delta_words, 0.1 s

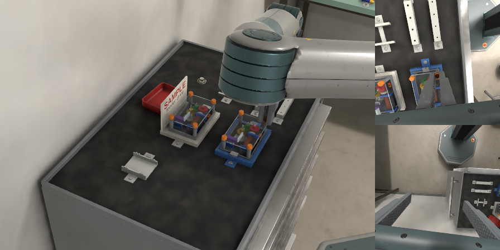R 431 442 1354, 0 100 0, -53 0 -85, 128. L 211 796 945, 0 100 0, 89 0 -45, 10. Base. Camera 858, 2 66 75, 100 -3 0

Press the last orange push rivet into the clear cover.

R right 0 L down 13 tipaway 0 close 10 B500500500
